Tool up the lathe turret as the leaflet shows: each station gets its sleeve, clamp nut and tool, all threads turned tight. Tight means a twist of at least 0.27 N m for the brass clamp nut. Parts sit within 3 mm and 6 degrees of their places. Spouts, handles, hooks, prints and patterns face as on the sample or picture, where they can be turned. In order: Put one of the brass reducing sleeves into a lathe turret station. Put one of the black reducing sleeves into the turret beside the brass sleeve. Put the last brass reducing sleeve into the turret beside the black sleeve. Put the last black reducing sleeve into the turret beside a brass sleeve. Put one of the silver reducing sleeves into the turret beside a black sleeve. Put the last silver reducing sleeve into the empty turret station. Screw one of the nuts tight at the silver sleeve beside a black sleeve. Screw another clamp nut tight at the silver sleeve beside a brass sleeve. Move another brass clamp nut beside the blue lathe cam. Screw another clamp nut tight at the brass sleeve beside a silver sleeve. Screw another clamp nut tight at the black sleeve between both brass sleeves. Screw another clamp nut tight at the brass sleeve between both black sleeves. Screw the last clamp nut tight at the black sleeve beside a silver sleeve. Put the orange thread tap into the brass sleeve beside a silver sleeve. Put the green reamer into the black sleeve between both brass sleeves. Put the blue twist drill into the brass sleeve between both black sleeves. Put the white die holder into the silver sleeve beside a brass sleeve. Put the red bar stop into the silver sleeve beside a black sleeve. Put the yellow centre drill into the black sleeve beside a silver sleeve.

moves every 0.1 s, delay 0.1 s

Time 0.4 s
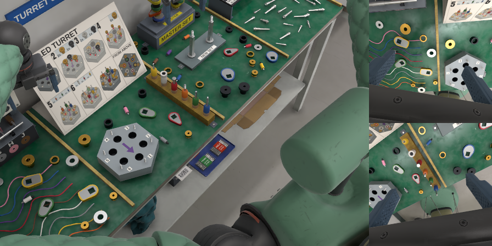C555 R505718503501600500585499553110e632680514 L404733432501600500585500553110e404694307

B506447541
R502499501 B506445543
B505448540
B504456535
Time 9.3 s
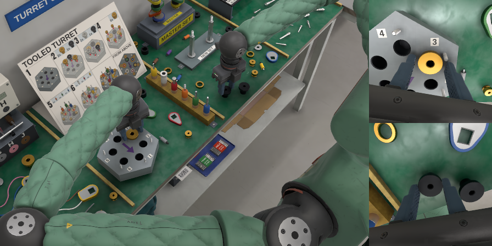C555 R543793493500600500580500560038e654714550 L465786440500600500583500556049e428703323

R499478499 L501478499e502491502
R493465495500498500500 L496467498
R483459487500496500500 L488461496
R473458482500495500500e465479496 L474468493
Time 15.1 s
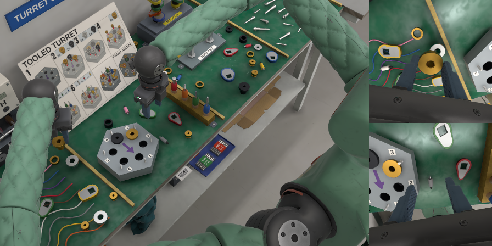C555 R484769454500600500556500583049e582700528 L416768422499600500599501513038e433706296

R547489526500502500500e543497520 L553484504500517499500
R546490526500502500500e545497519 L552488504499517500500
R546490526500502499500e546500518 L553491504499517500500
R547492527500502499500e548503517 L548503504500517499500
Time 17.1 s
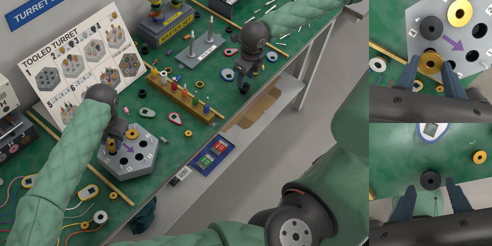C555 R560786498500600500566500575049e674714548 L451777425500600500593500463038e431707301

R501503499 L501500499
R501510499 L500503499
R502515499 L500506499
R502514499 L500505500
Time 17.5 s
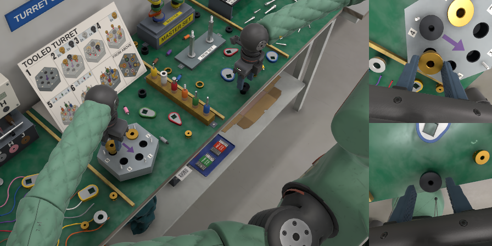C555 R560790498500600500566500575049e674715548 L451778424500600500593500463038e431707301

R501510500 L501505500
L501507500
R501500500 L501509499
L501508499
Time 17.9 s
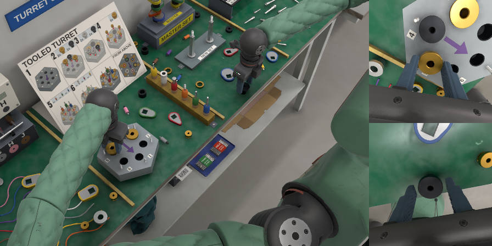C555 R560794498500600500566500575049e674718548 L451783424500600500593500463038e431709301

L501507500
L501505500
L501502500
L501500500
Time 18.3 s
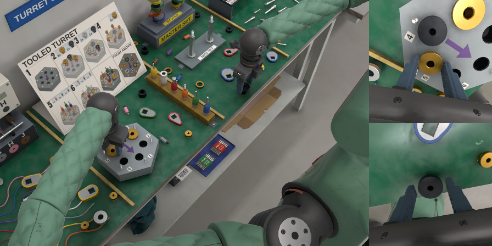C555 R560793498500600500566500575049e674718548 L451786424500600500593500463038e431710301

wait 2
R501499500500500499460 L501500500500500500511
R501499499500500499460
R500499499500500500460
R501498500
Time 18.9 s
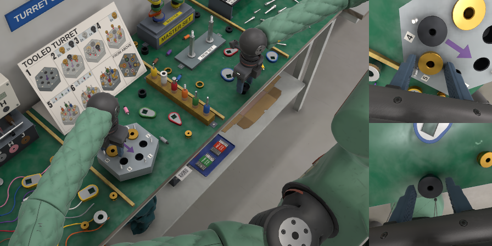C555 R560794498501600500566500575039e673718548 L451786425500600499593500463049e430710302

R501498500500500501490
R501498500500500500490
R501491499500500500490 L501491499
R500479499e497490499 L501479499e501490503
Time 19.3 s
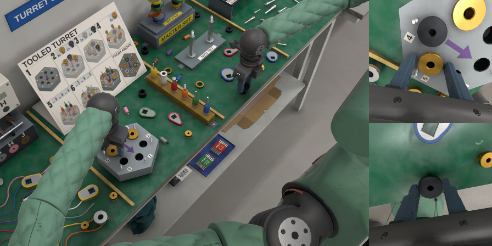C555 R560793498501600500566500575038e673717548 L451786424500600499593500463049e431710301

R493468494500499500500e488485500 L501468494501497500500
R482464485500498500500e473482502 L500464483500494500500
R473466478500498500500e459482502 L498473469500493500500
R467468475500498500500e452480501 L497487457500493500500
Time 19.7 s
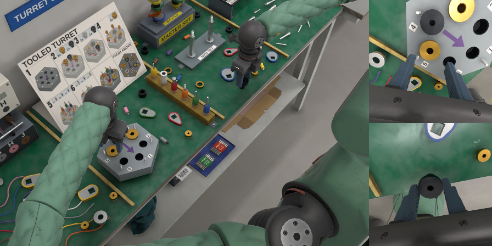C555 R556782495500600500565500576038e669711548 L451775421500600500595500467049e432707296

R466470474500498500500e450482499 L496500450500493500500
R466469473500498500500e450481497 L496505448500492500500
R467469474500498501500e453482495 L497508449500492500500
R468470475500498501500e454483493 L498509450499493500500
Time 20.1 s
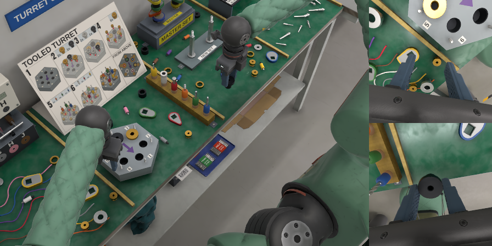C555 R541769484501600500563500578038e649702548 L448773401500600501598500478049e440715275

R466473473500498501500e452485492 L498513451499493500500
R464479472500498500500e449487490 L498516454499492500500
R462488471500498500500e446492488 L499520462499492500500
R460496469500498500500e443496486 L499523474500492500500
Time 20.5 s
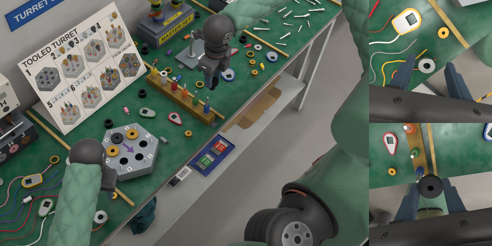C555 R526759472501600500561500579038e629694544 L447779380500600500599500489049e451727254

R459502469500498501500e443499484 L500518487500494500500
R460504469500498501500e446502483 L501507496
R460505469500498501500e446504481
R461505469500498501500e447504478
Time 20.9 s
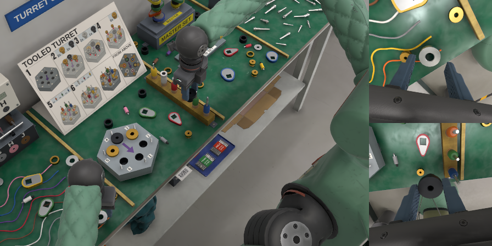C555 R508759459501600500558499581038e606692537 L446787373500600500600500498049e456732247

R461504469500498501500e449503476
R460504468500498501500e450506475
R460503468500498500500e451507473
R459502468499498500500e453506471 L501498500
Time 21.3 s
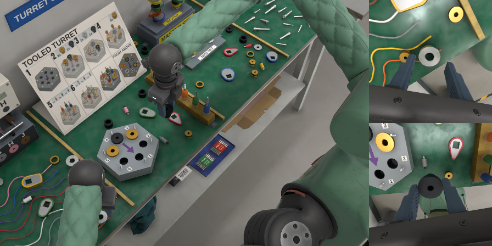C555 R490762445500600500556499583038e585693528 L446787373500600500600500498049e456732247

R466509474500498501500
R475523480500498501500
R486532489500498501500
R495532497
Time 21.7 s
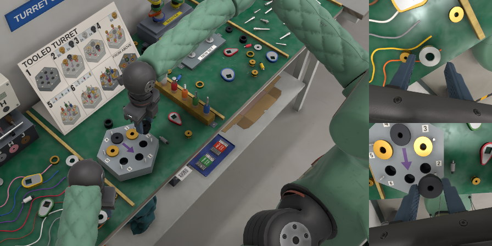C555 R475767433501600500553499585038e568696517 L446787373500600500600500498049e456732247

R501522500
hold
R502500500
hold
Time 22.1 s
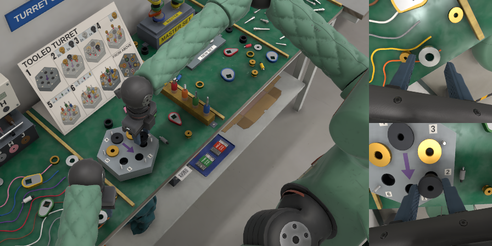C555 R473778432500600500553500585038e565702517 L446787373500600500600500498049e456732247

hold
R502501501 L500506500
R502505501 L500513501
R502506500 L500515501
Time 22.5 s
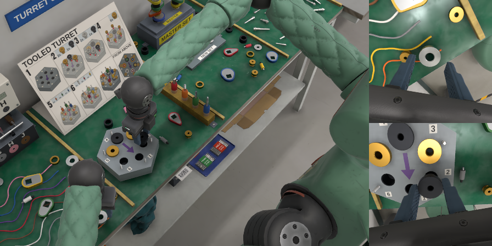C555 R474778432500600500552500585038e565702517 L446788373500600500600500498049e456732247

R502504500 L501512500
R501505500 L501506499
R501508500
R501509500
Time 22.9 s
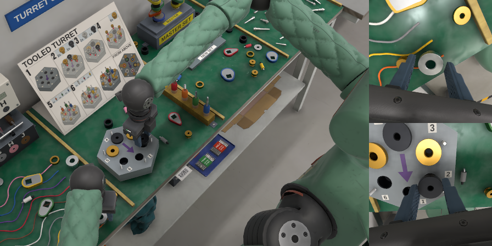C555 R474781432500600500552500585038e565704517 L446794373500600500600500498049e456732247

R501509500
R501507500
R501504500
hold
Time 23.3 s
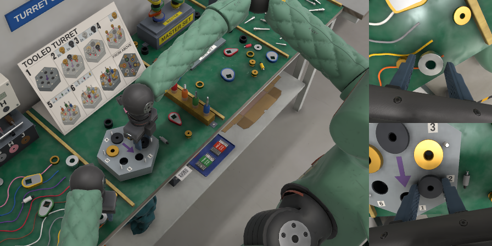C555 R474786432500600500553500585038e564707517 L446794373500600500600500498049e456732248

hold
R502500500500500500511 L501499500500500500460
L501498500500500500460
L501498500500500500460
